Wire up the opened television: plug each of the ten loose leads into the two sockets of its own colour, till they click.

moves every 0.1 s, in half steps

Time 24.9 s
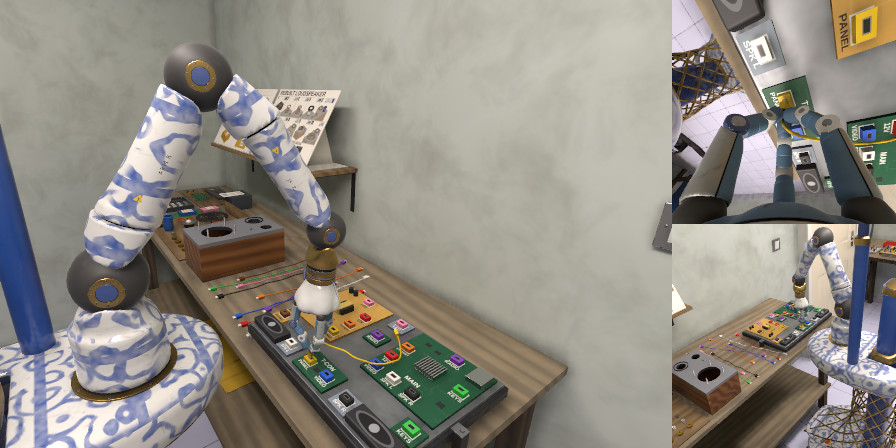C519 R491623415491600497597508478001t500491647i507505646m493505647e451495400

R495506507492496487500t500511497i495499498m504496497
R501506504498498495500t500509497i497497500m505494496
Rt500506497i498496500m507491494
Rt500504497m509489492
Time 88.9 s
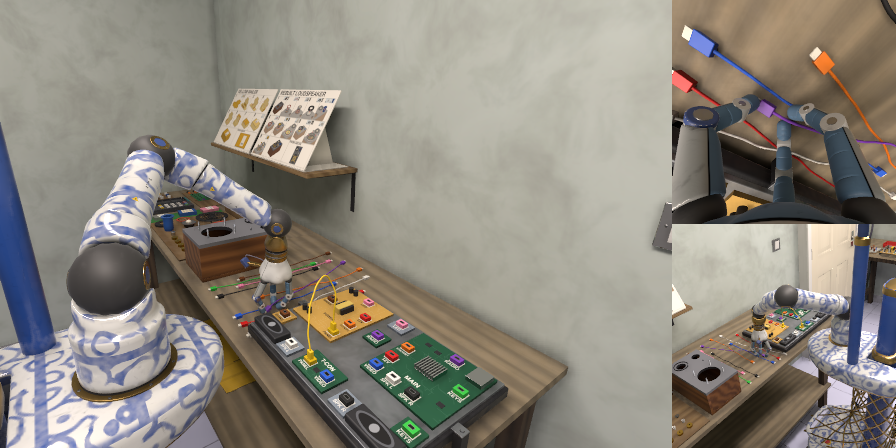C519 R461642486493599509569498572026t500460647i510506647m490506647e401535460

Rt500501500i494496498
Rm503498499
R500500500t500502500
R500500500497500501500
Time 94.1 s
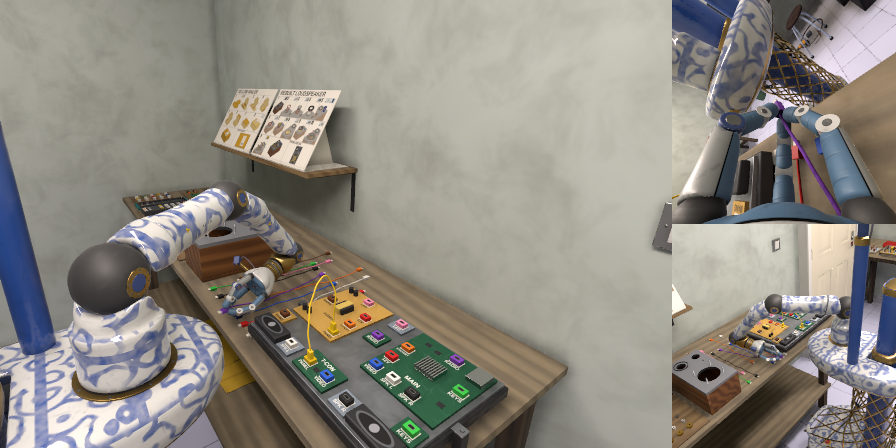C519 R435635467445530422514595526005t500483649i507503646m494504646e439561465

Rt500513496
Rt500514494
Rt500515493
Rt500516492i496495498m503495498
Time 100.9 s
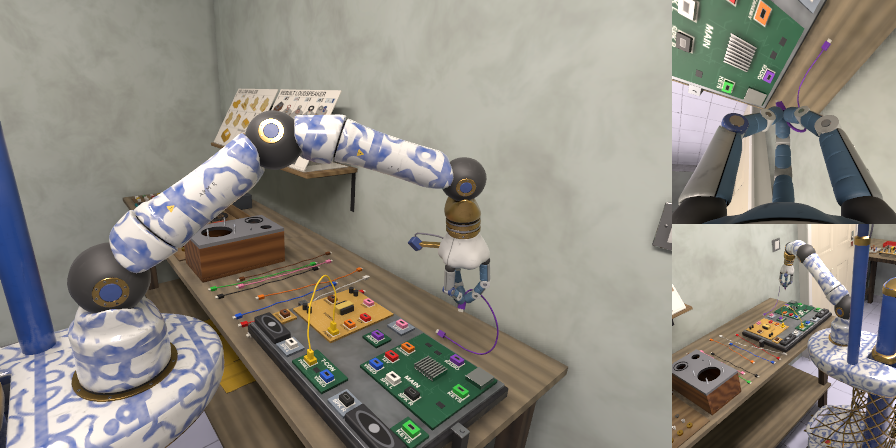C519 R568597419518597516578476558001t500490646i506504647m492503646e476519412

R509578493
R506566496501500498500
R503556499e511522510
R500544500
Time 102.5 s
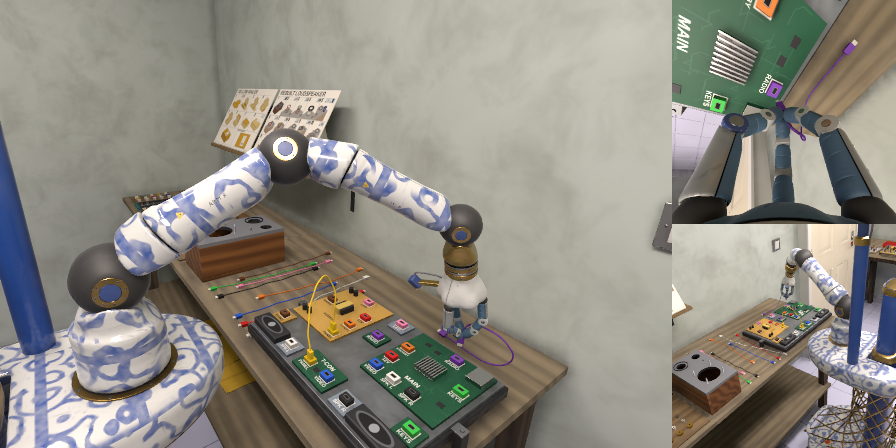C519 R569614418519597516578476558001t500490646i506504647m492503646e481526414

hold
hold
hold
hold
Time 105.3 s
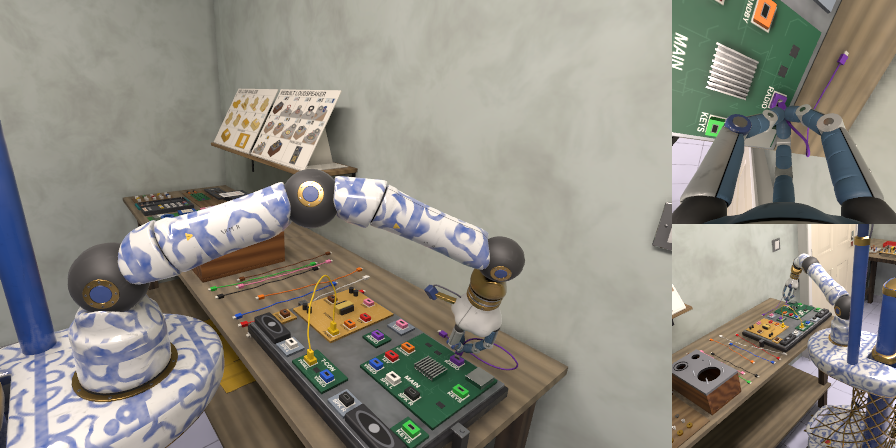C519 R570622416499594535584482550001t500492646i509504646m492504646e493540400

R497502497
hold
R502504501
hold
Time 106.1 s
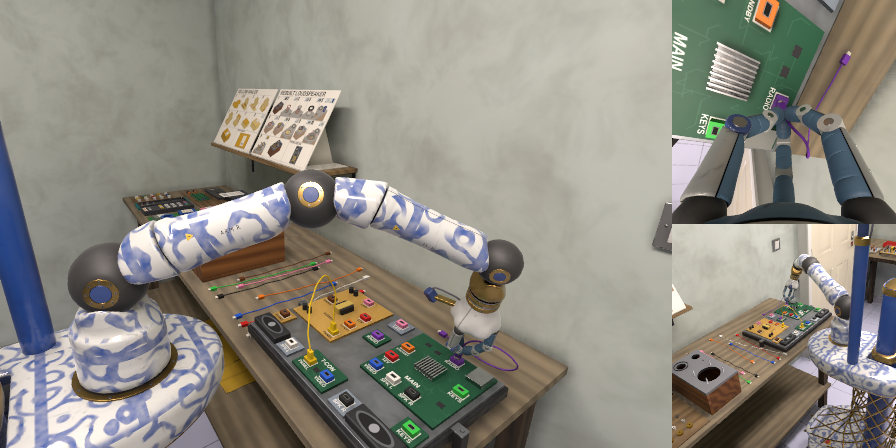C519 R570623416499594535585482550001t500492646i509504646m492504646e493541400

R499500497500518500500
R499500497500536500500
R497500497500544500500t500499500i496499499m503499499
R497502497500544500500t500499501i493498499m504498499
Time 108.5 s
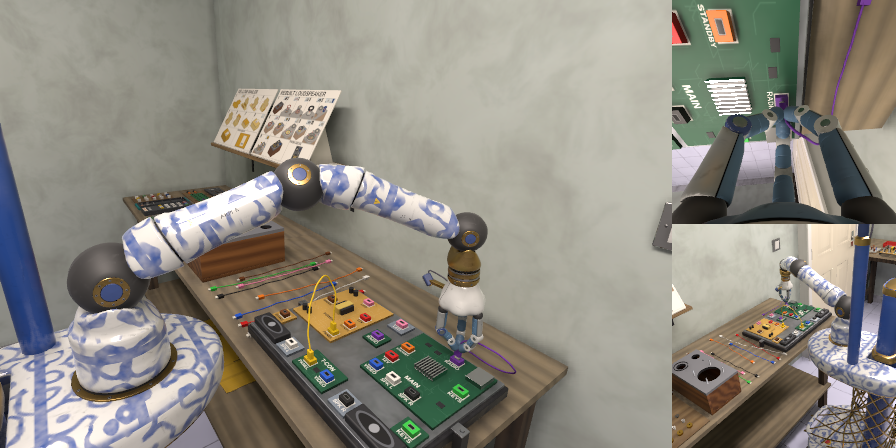C519 R569623419508600501599492509001t500492647i507504647m492503647e486539419

R498516499
R498518499
R498522499i496500497m505500498
R497524501t500502499i494500496m507500497
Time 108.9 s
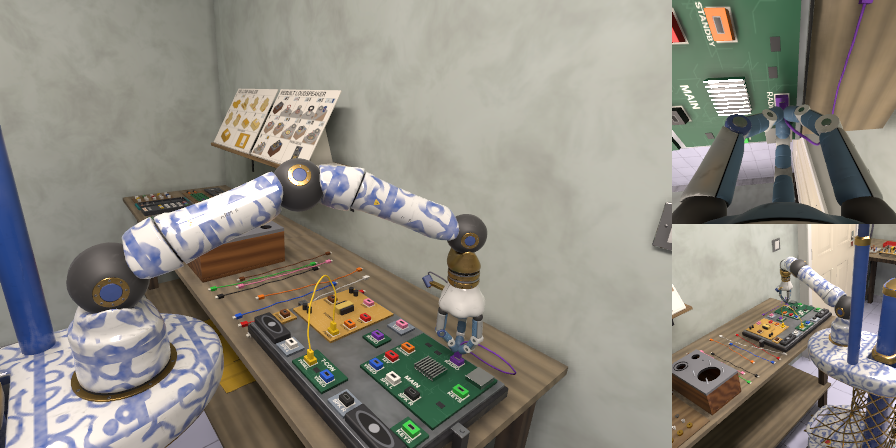C519 R569624418508600501599492509001t500492647i508504647m492503646e486540419

R497526501i492500495
R499524502t500502498i490498493
Ri487497492m505500498
Ri484496492
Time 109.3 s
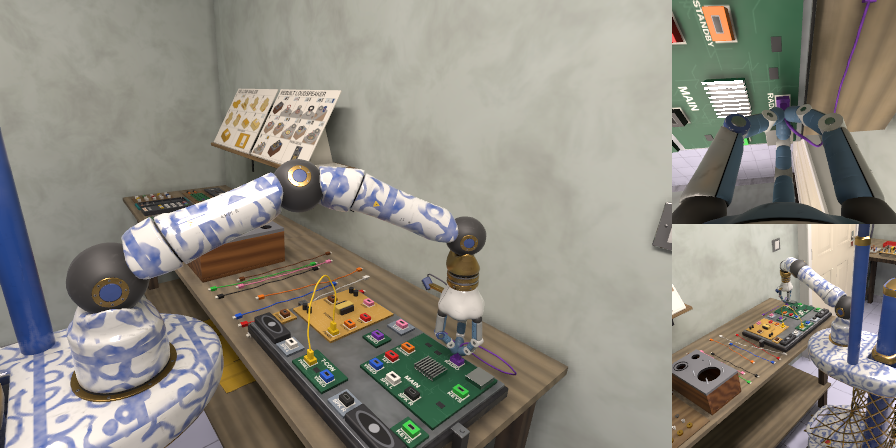C519 R569625418508600501599492509001t500492646i509504645m492504645e486540419

hold
hold
Rt500500501i497499500
Rt500500502i495498500m505500499
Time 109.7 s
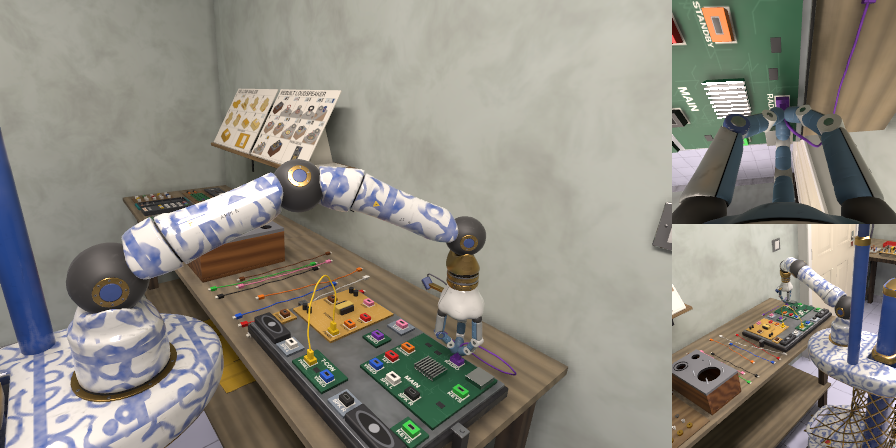C519 R569625418508600501599492509001t500492646i508504646m491504645e486540419

hold
R500514500t500500503i496499500
R500508500t500499502
R501502498
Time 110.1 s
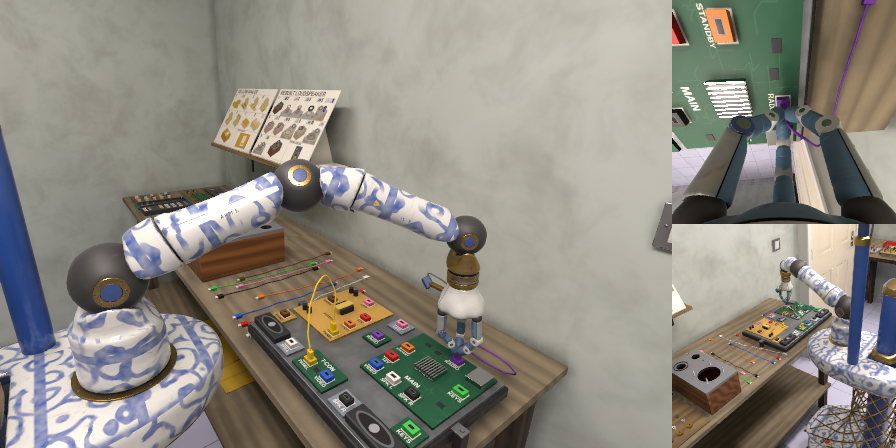C519 R568624418507600501599492509001t500493648i507505647m491504646e486540419

R503498499t500497499
Rt500495499
Rt500494499
Rt500498499m504500498
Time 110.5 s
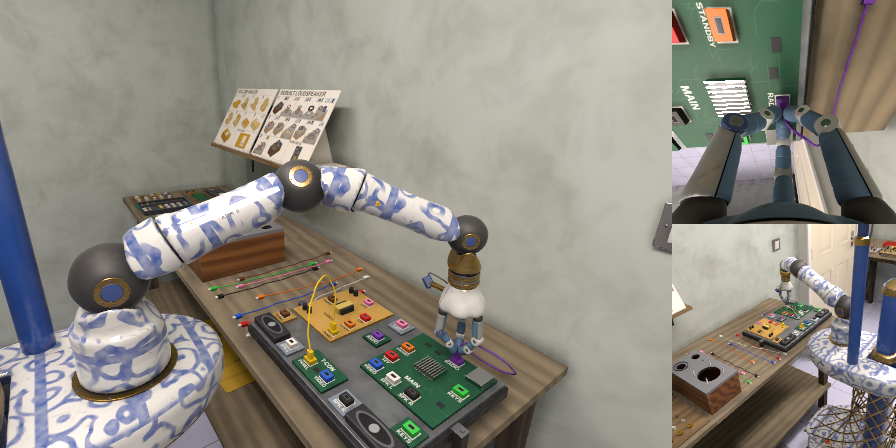C519 R569624418507600501599493509004t500488647i508504647m491504646e486540419

Rt500502499i496499499
Rt500494499
Rt500494499
Rt500494499i496499499
Rt500492500
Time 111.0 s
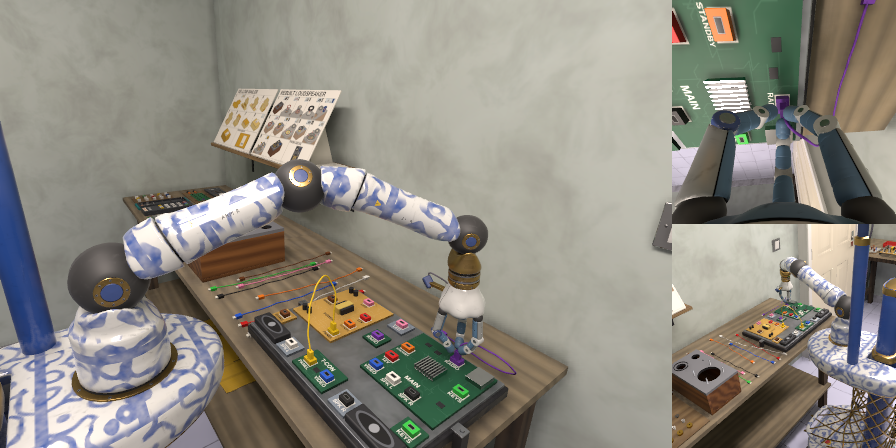C519 R569624418507600501599493509007t500483646i507503648m491504646e486540419

Rt500490500i496499499
Rt500490501
Rt500491501i496499499
hold
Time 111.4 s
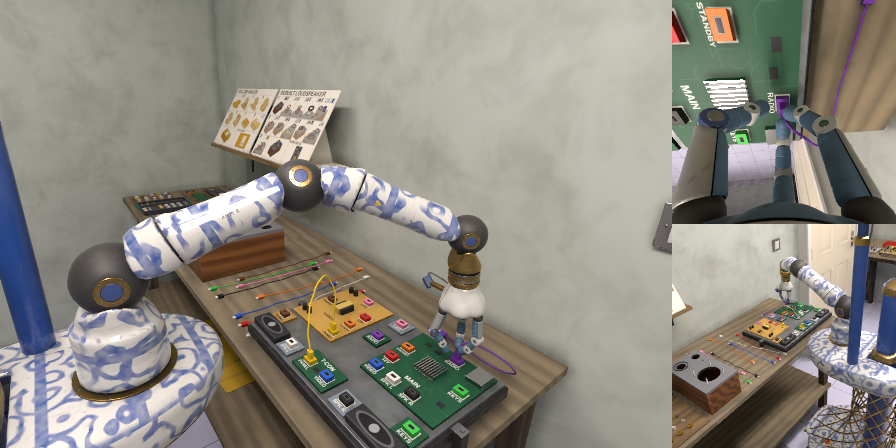C519 R569624418507600501599493509014t500472646i507503648m491504646e486540419

Ri496499499
hold
Ri496499499
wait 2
R498494506i496499499
R494486511502498501500
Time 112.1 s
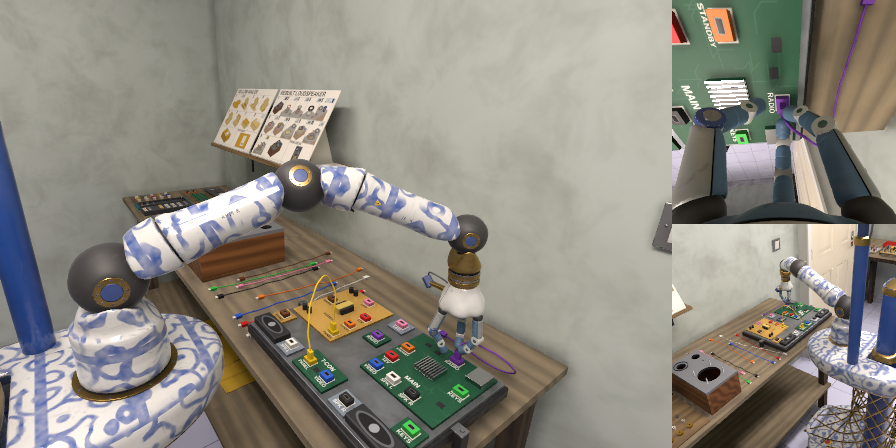C519 R569623419507600501599493509016t500468647i507503649m491504646e486539419

R493480519506494502500
R491480524509490503500
R490482528521478508500i497499499
R489484530532466512500
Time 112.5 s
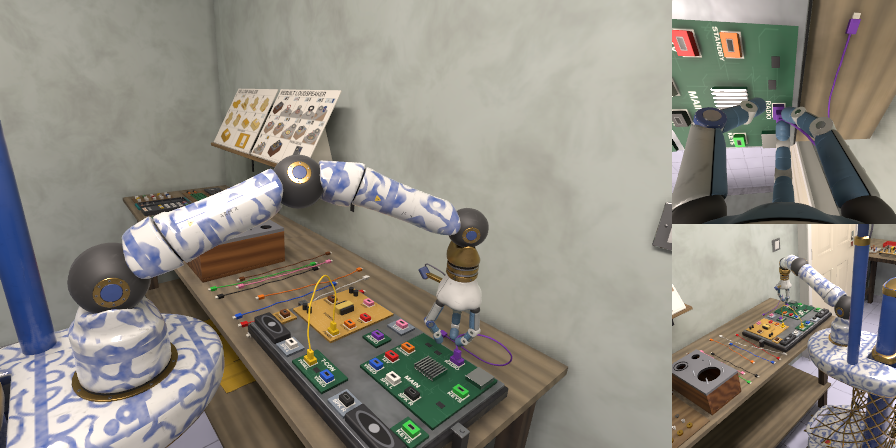C519 R567620424503599510598495518017t500468647i505502648m488506648e486537417

R488488532539458510500
R487492531544456507500
R487492531547458504500
R487494529548458503500
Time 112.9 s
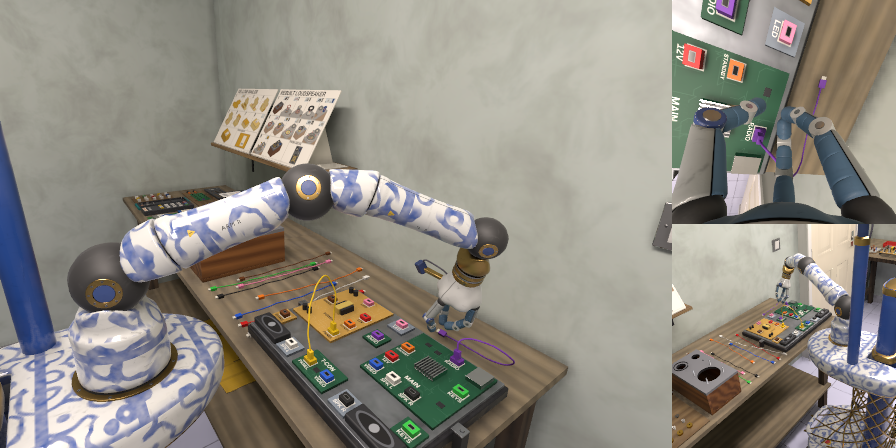C519 R563618432489591539588491546014t500468647i505502648m492505646e491540405

R488496532549460501500
R488496532549464499500
R488496528544470497500
R489496526536478496500
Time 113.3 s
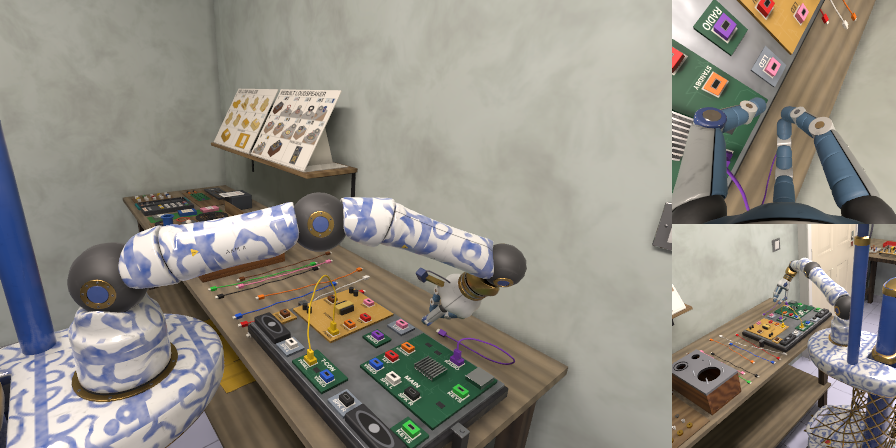C519 R560616440476574563573471562014t500468647i505502648m492505646e497550396

R489496524525486496500
R491496520513494498500
hold
hold
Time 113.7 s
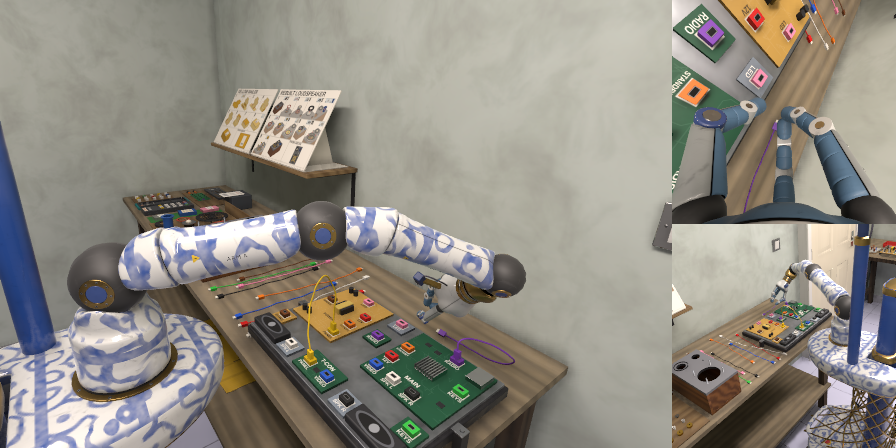C519 R558615444472566570568462563014t500468647i505502648m492505646e497552395

R500500500
hold
hold
hold
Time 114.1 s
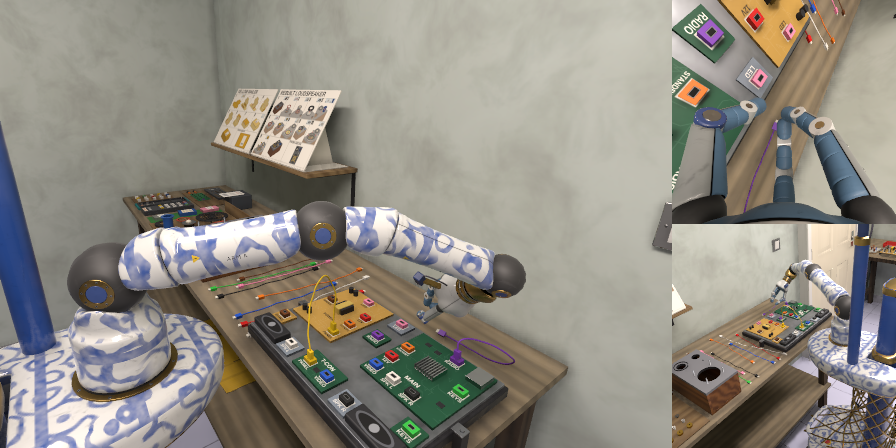C519 R558615444472566570568462563014t500468647i505502648m492505646e497552395

hold
hold
hold
hold
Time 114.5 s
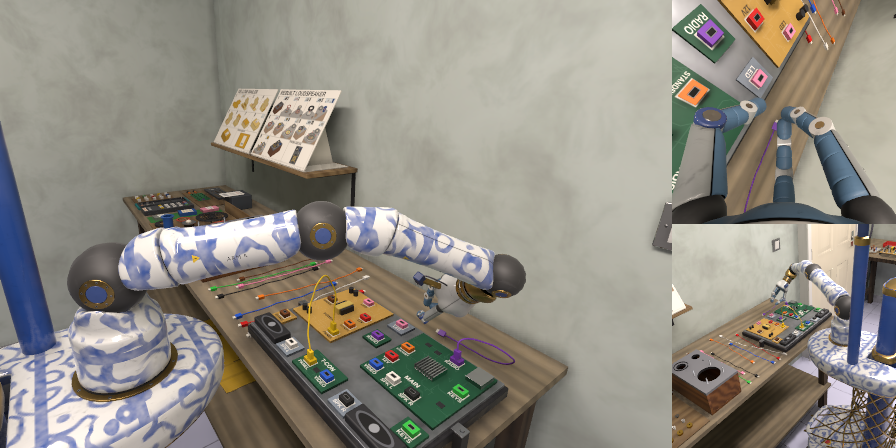C519 R558615444472566570568462562014t500468647i505502648m492505646e497552395

hold
hold
hold
hold
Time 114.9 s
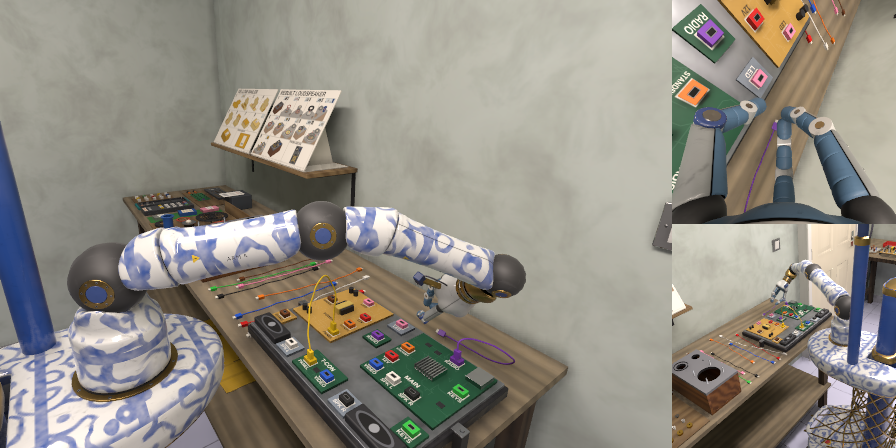C519 R558615444472566570568462562014t500468647i505502648m492505646e497552395

hold
hold
hold
hold
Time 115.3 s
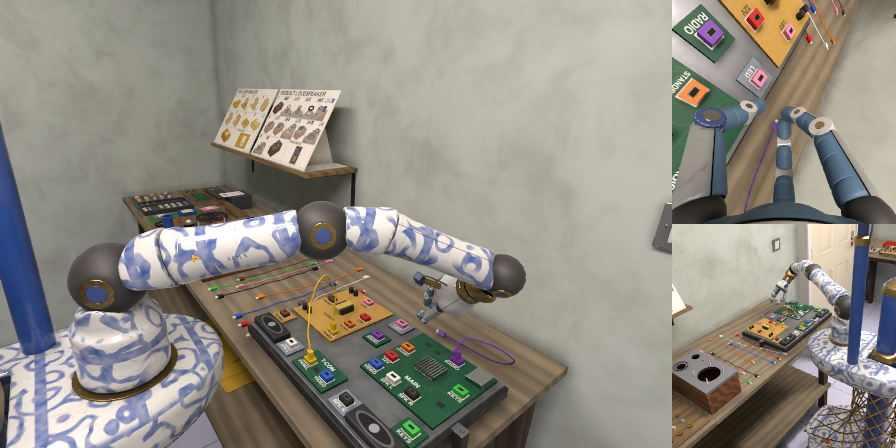C519 R558615444472566570568462562014t500468647i505502648m492505646e497552395

hold
hold
hold
hold
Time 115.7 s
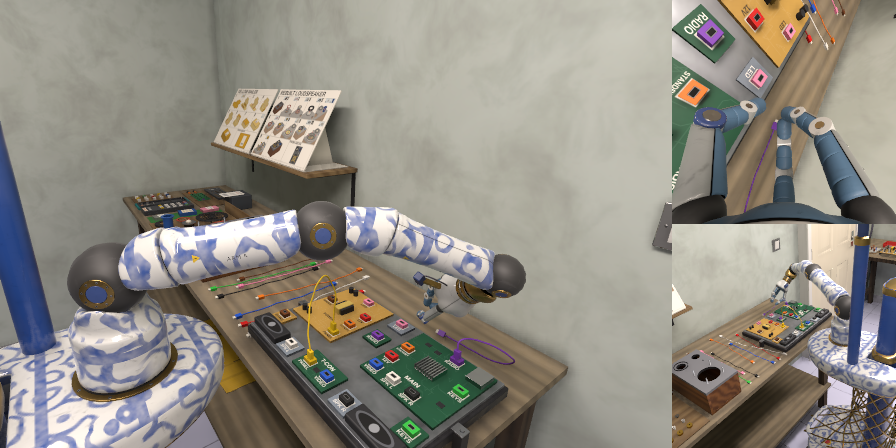C519 R558615444472566570568462562014t500468647i505502648m492505646e497552395

hold
hold
hold
hold
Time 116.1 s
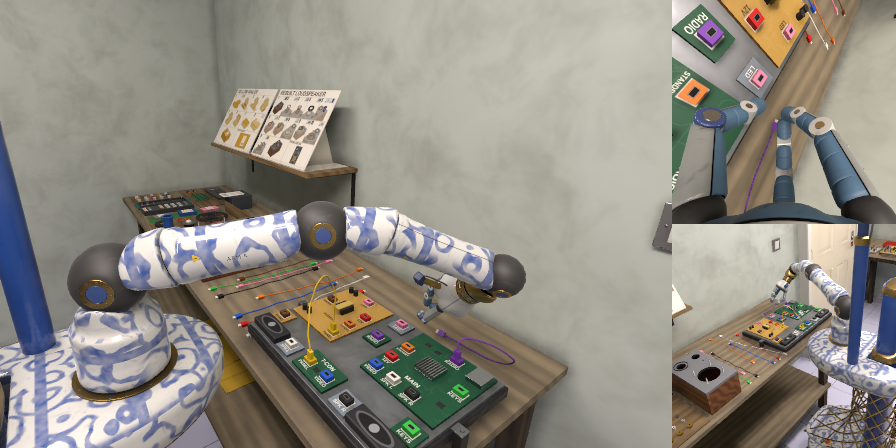C519 R558615444472566570568462562014t500468647i505502648m492505646e497552395

hold
hold
hold
hold
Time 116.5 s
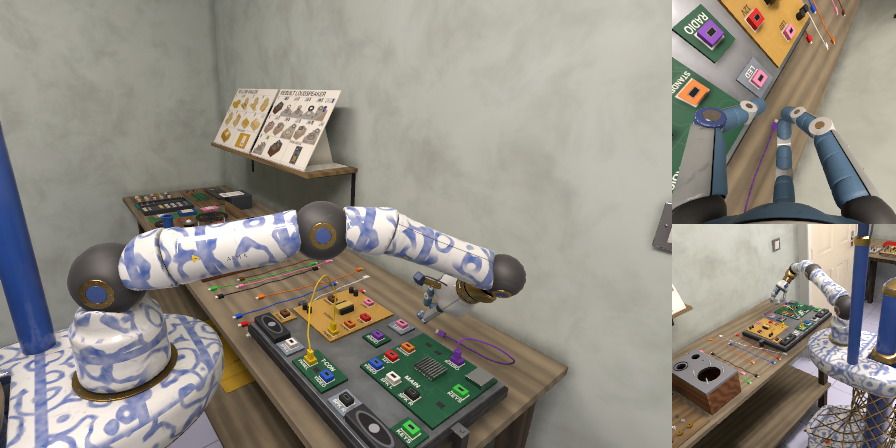C519 R558615444472566570568462562014t500468647i505502648m492505646e497552395

hold
R495498515504498501500
R489494530509498503500e497502514
R486492538515500505500
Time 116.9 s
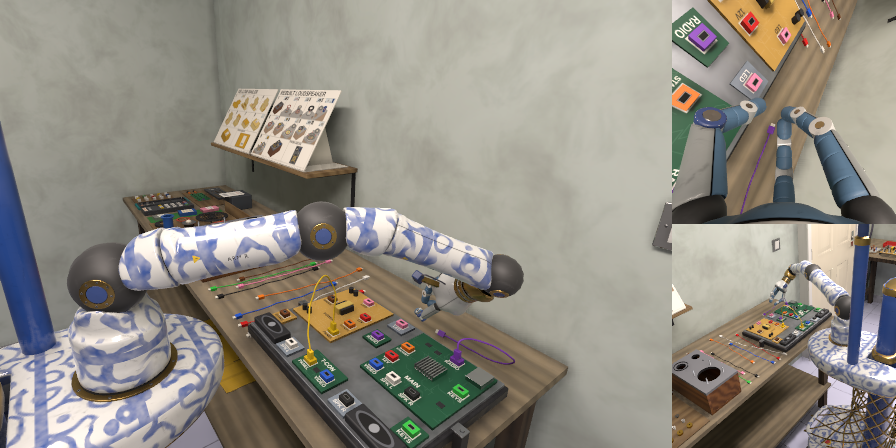C519 R557614447471563572568461562014t500468647i505502648m492505646e497553396

R484492539517500506500
R486494533515500505500
R490494526509500503500
R495496513
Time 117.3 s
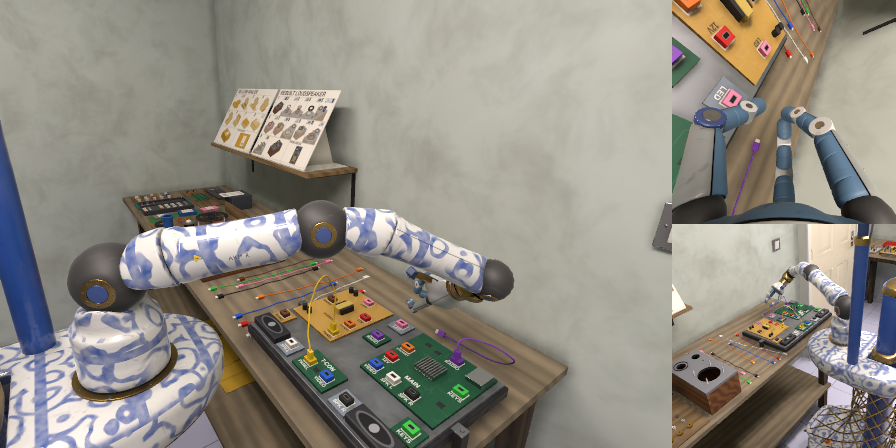C519 R554613455469555578570458558014t500468647i505502648m492505646e497553398

hold
hold
R500500500
Rt500507500i505505500m494503500
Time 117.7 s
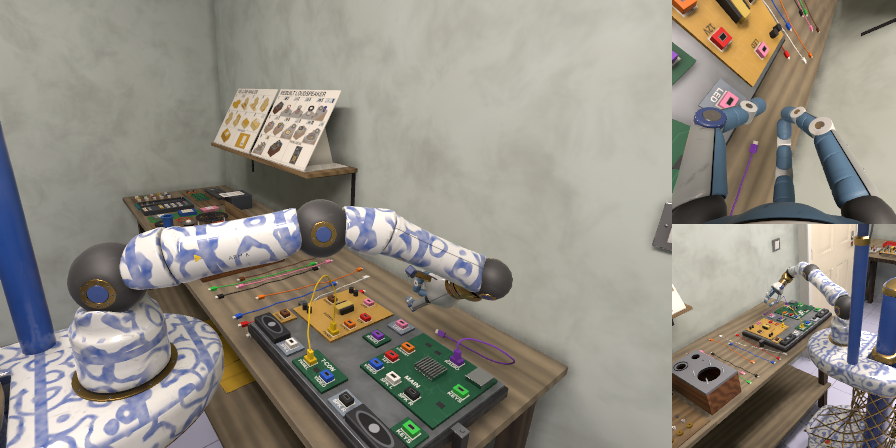C519 R554613455469554578570458557014t500468647i505502648m492505646e497553398

hold
Ri505504501m494503500
Ri506503500m493504501
Ri506503500m492504501
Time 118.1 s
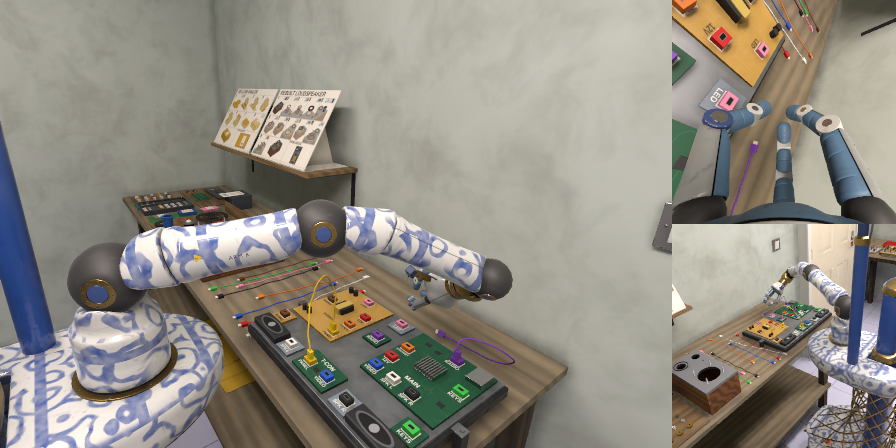C519 R554613455469554578570458558019t500475647i510506649m486508646e497553398

Ri506503500m493504501
Ri506503500
Ri506503499
Ri506503499m499501500
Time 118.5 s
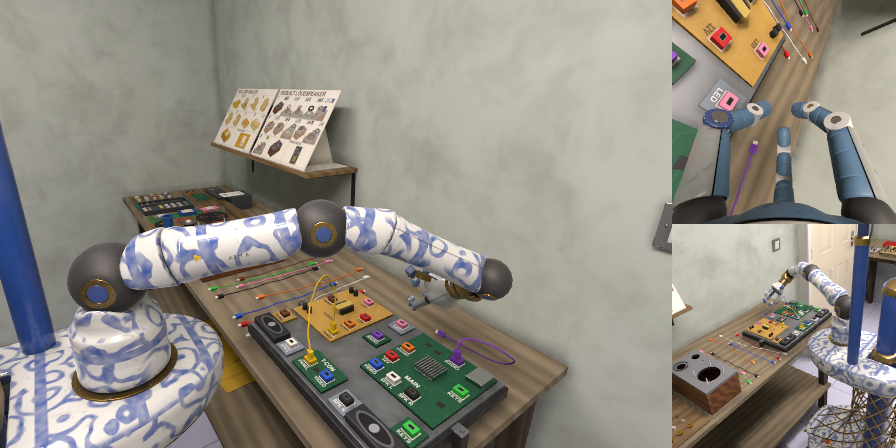C519 R554613455469554578570458558029t500475647i517510648m479512647e497553398

Ri505503499
Ri503502499
hold
hold
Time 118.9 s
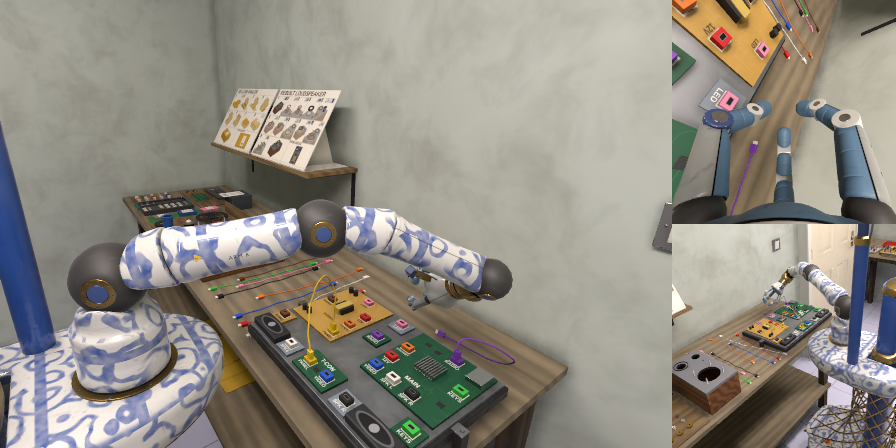C519 R554613455469554578570458558033t500475647i521512647m479512647e497553398

R498480499
R498460499
R501444492493504502500
R506438483482508504500
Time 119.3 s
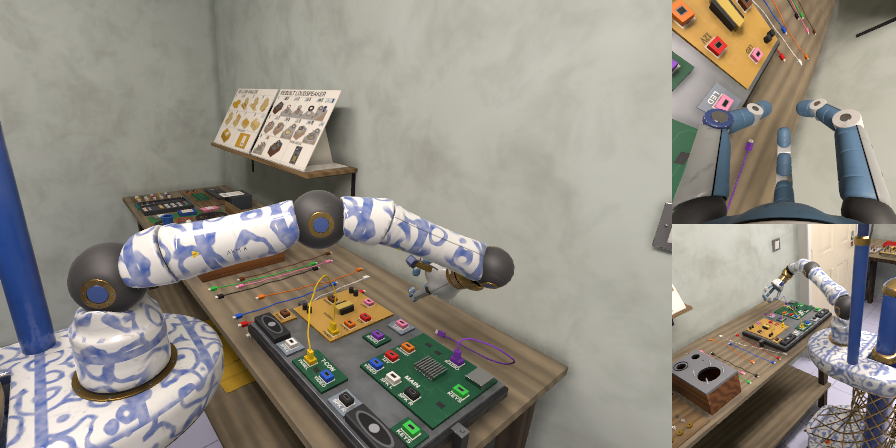C519 R554605455470556577571459557033t500475647i522512647m479512647e495547398

R515448465464514504500
R521466448451520506500
R524482439443526505500
R526494433442530502500
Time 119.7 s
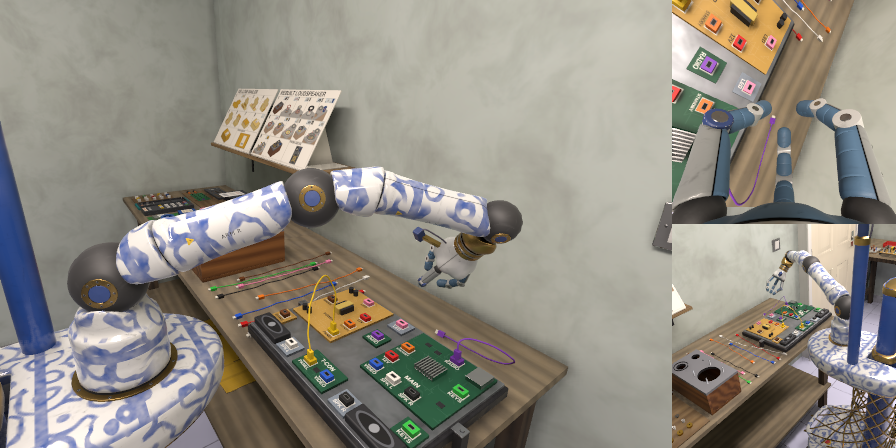C519 R559598444477578558581481556033t500475647i522512647m479512647e492539400

R526498433441532500500
R526500433442534496500
R526504433443536492500
R525510437447536489500
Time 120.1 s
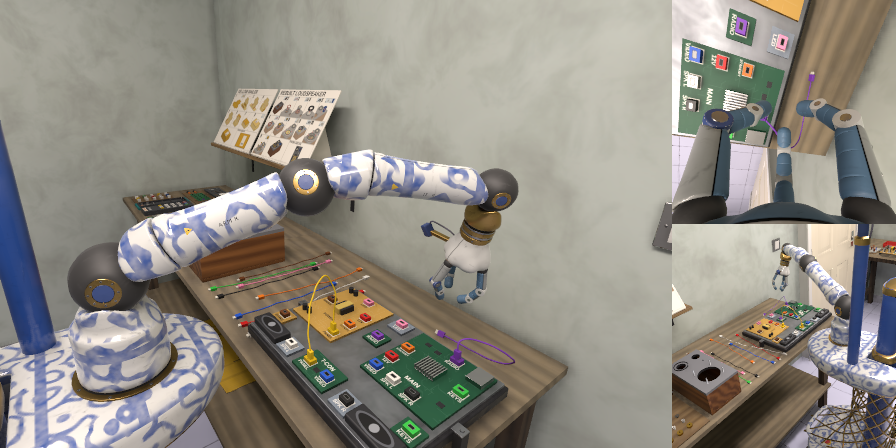C519 R565598428491597524593499537033t500475647i522512647m479512647e490537405

R522532451455530488500
R515556465467522490500e491514543
R509566482481512495500
R502564494492504497500
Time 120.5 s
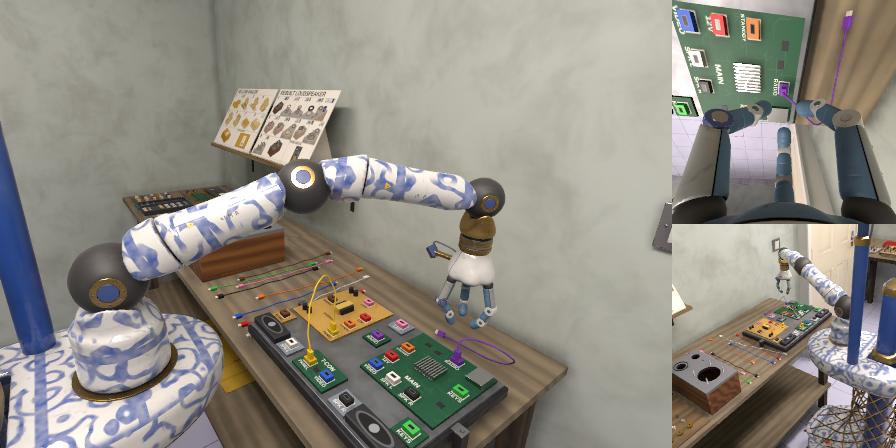C519 R569608419499600501598500521033t500475647i522512647m479512647e488539413

R500552500
R499538502
R500520500
R500506500
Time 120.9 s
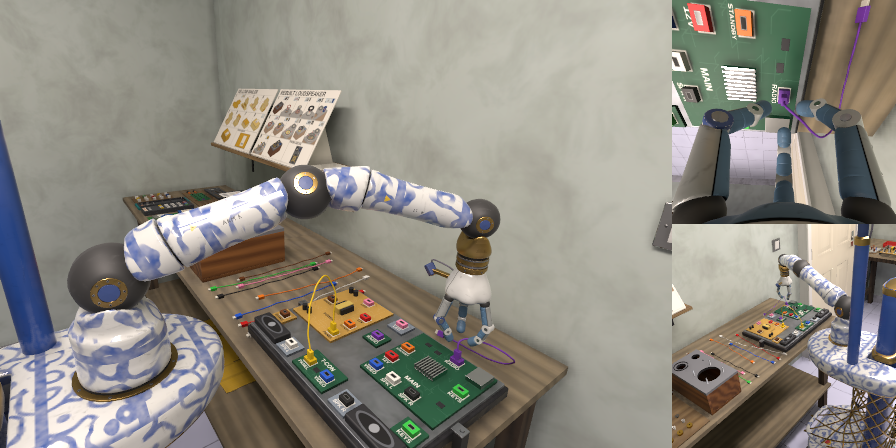C519 R569617419500600500598500521033t500475647i522512647m479512647e489541414

hold
hold
R500514500
R502528501
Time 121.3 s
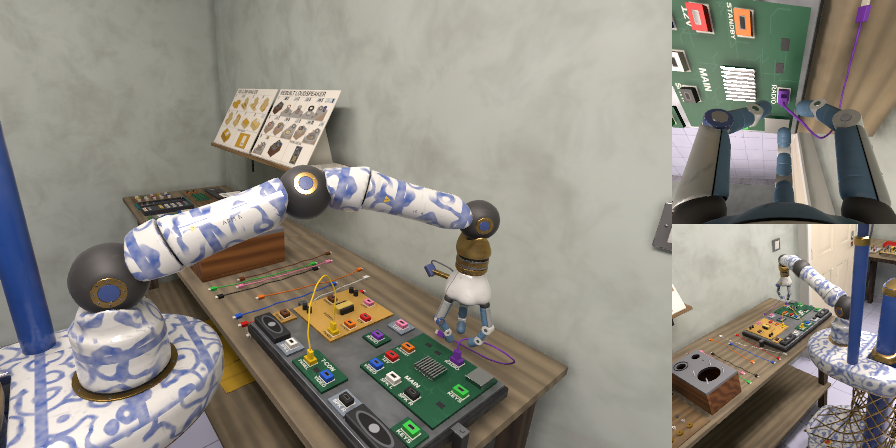C519 R569618419500600500598500521033t500475647i522512647m479512647e489542414

R502530501
R503522499
R502510501
hold
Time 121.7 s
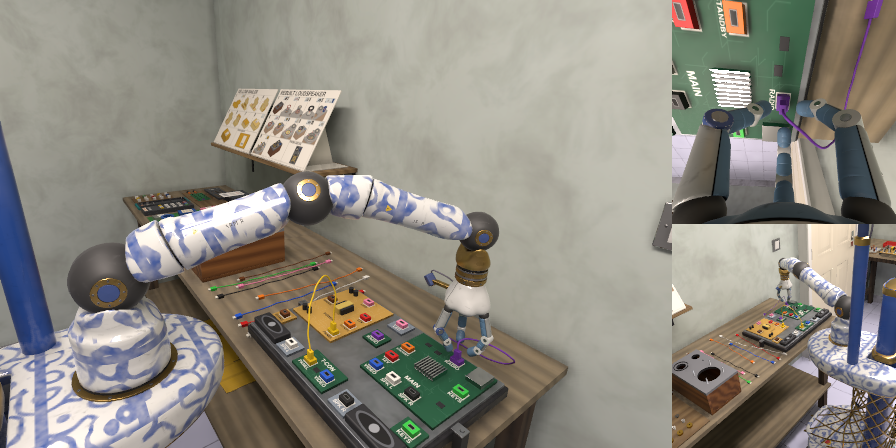C519 R569623419500600500598500521033t500475647i522512647m479512647e490544414

hold
R498500499
hold
hold
Rt500508501i495497501m505497501
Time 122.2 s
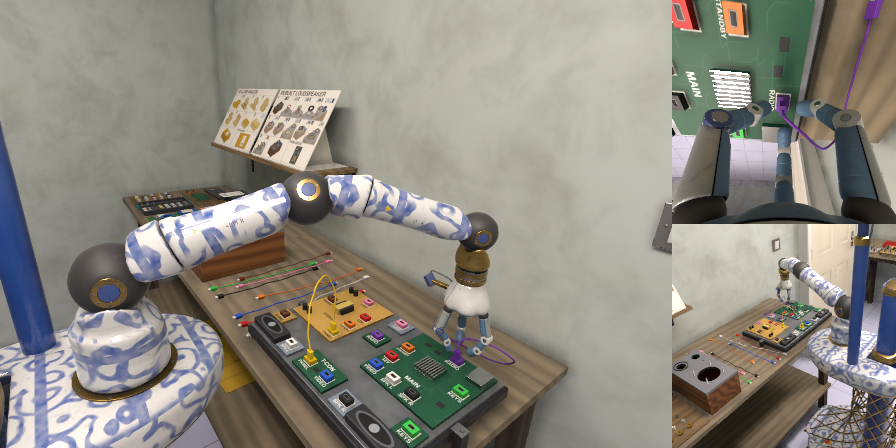C519 R569623419500600500598500521033t500475647i522512647m479512647e490544415

Rt500507501
Rt500508501i495497501m505497501
Rt500508499i495497501m505497501
Ri494497500m506496500
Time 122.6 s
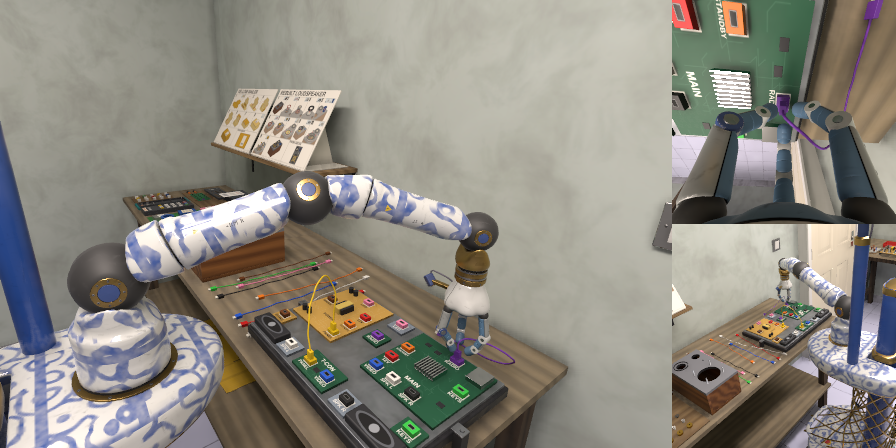C519 R569623419500600500598500521019t500484648i516509648m484509648e490544415

Ri493496499m507496499
Ri492495497m508495497
Ri493496498m507496498
Ri495497498m505497498
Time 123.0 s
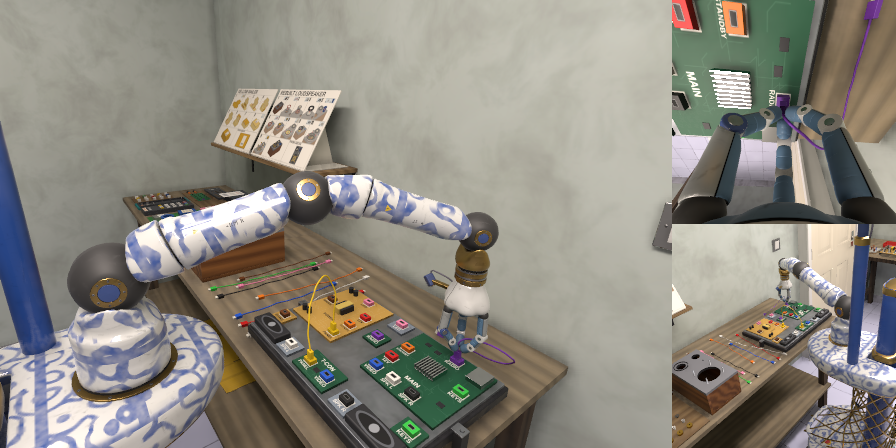C519 R569623419500600500598500521005t500488647i509505647m491505647e490544415

hold
hold
hold
hold
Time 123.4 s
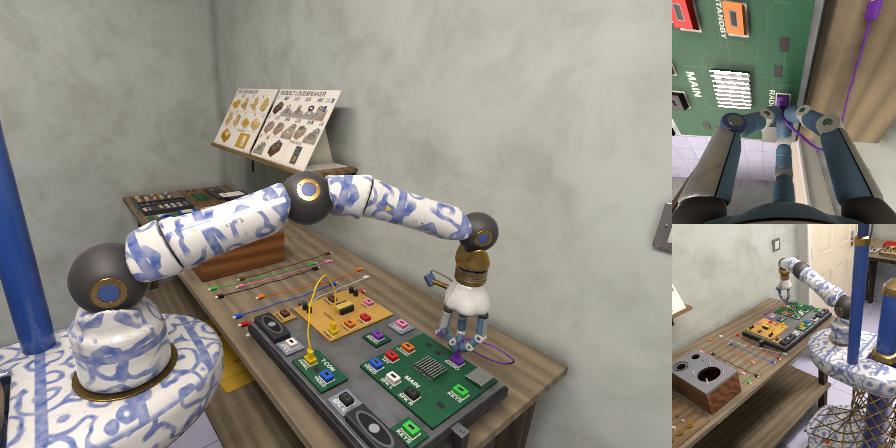C519 R569623419500600500598500521002t500488647i508504646m494503646e490544415

R500500500
R500502500
R500504500
R500506500
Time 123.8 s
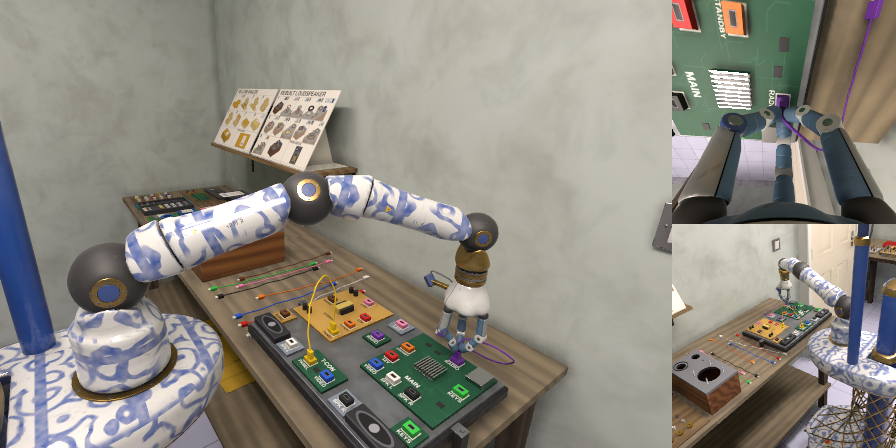C519 R569623419500600500598500521002t500488647i508504646m494503646e490544415

R500508500
R500510500
R500510500
R500514500
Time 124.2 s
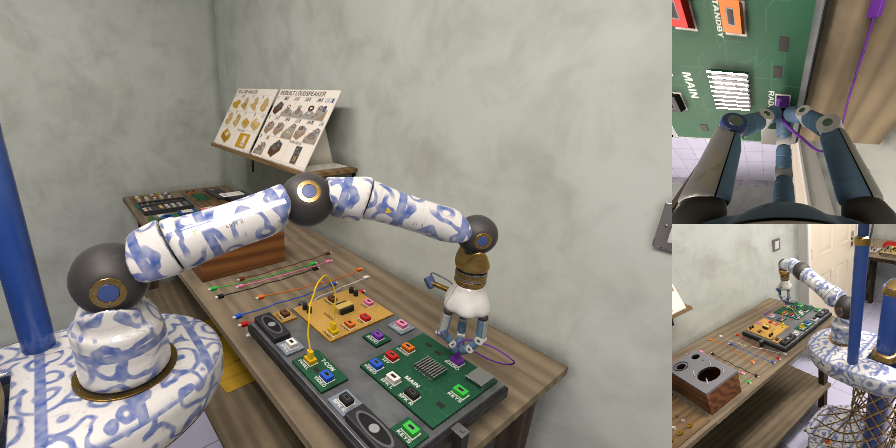C519 R570624419500600500598500521002t500488647i508504646m494503645e490545415

R500518500m502500499
R497520501m502500500
Ri497499499m503500501
R499518504i495498498
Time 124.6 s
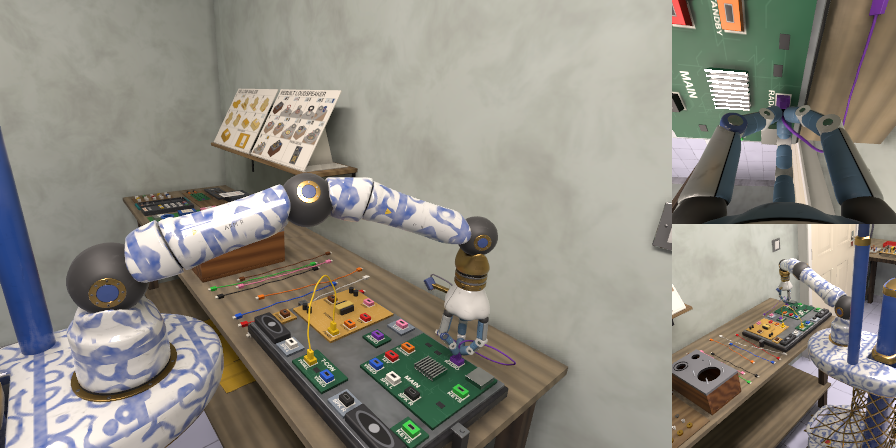C519 R570625418501600500598499521001t500488647i507504646m495503645e490545415

Rt500499500i493496498m503499502
Ri491496497
Ri490495496m502500502
hold
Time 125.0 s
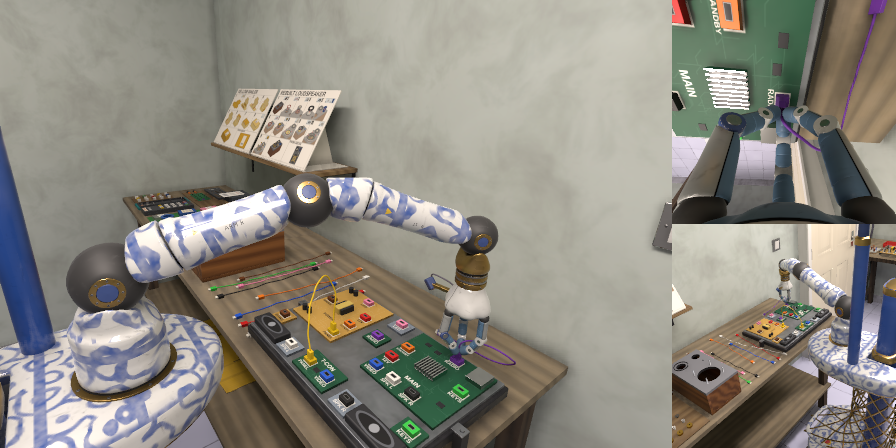C519 R570625418501600500598499521001t500487647i506503647m495502646e490545414

Rt500502499i499500498m499502499
R497516503t500504500i500502499m498504500
R497508501t500505499i501503499m497505500
R500500500i499500499
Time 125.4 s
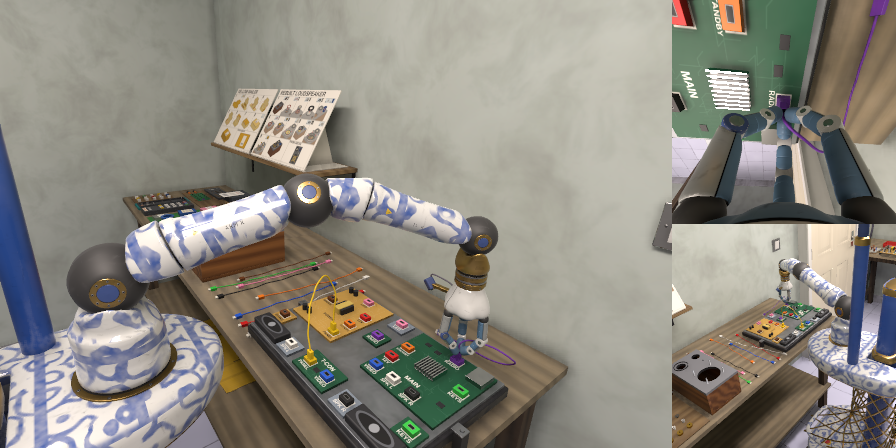C519 R569625418500600500598500521003t500490647i507506646m493505645e490545414

R502496501i498498499m499503502
R502494501t500501499m502499501
R500496500t500501499m502497500
Rt500500498i498498499
